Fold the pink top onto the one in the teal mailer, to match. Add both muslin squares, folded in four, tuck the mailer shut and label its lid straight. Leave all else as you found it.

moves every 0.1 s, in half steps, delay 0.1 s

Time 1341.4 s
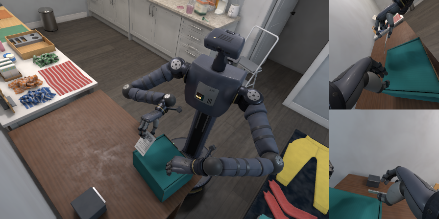C545 R498699401483577439424450458032t515523624i524570625m507570625r490540566l479539560e464703488 L533708362485599507590516459014t515468624i521439625m504438626r487438622l473436609e635681363

R568504470t500499500e546520418 L547488465505494509500
R563508470500502500500e547516429 L545488469504494507500
R553516471e542514445 L534494478503494505500
R544522471 L523496484502496504500
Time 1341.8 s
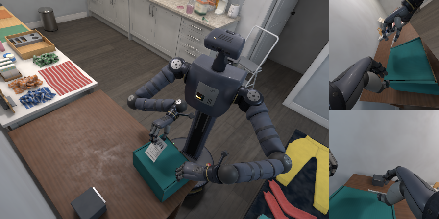C545 R513701393481577439424450459033t515522624i524570625m507570625r490540566l479539560e475708468 L544705355478597509590524464014t515468624i521439625m504438626r487438622l473436609e647682365

R539526471 L520498486502496504500
R535522476 L517498489502496504500
R521512487t500501501 L511500495
hold
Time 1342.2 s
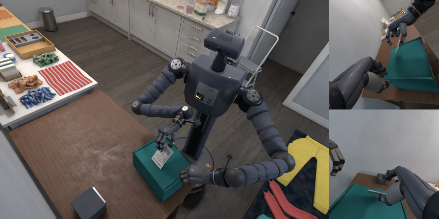C545 R520705388481577439424450460033t515522624i524570625m507570625r490540566l479539560e482711462 L547705352476597509591526467014t515468624i521439625m504438626r487438622l473436609e650682366

hold
hold
hold
Rt500500499
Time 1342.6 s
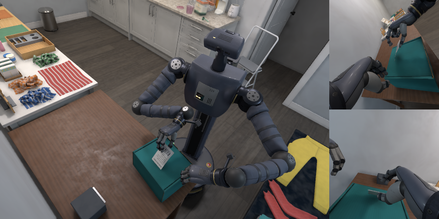C545 R520705389482577439424450459032t515523625i524570625m507570625r490540566l479539560e482711463 L547705353476597509591526467014t515468624i521439625m504438626r487438622l473436609e650682366

R502498499
hold
Rt499500500
hold
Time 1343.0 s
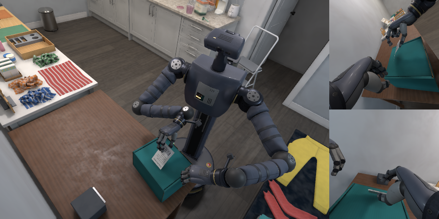C545 R520705388482577439424450459032t515523624i524570625m507570625r490540566l479539560e482711462 L547705352476597509591526467014t515468624i521439625m504438626r487438622l473436609e650682366

hold
hold
hold
Rt500499500
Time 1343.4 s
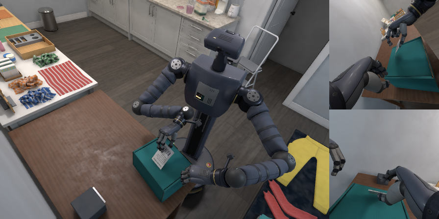C545 R520705388482577439424450459032t514523624i524570625m507570625r490540566l479539560e482711462 L547705352476597509591526467014t515468624i521439625m504438626r487438622l473436609e650682366

hold
hold
R501508502500502500500
R500514500501502502500t501500499
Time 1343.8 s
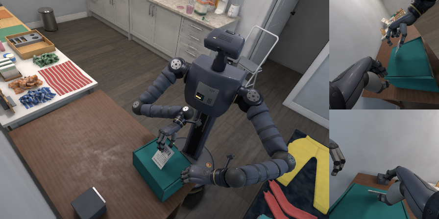C545 R520706389481577439423450460033t514522624i524570625m507570625r490540566l479539560e482711463 L547705352476597509591526467014t515468624i521439625m504438626r487438622l473436609e650682366

R500514500
R498510501
R498508501
R500506500t500500501
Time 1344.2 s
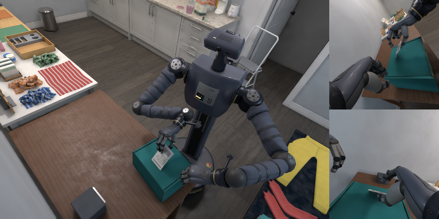C545 R520708389480577440424450460033t515522624i524570625m507570625r490540566l479539560e482712464 L547705352476597509591526467014t515468624i521439625m504438626r487438622l473436609e650682366

R504508503504500496500e502500499
R507510505508500489500t500501501e504502498
R508510507508500489500
R508512507508500489500
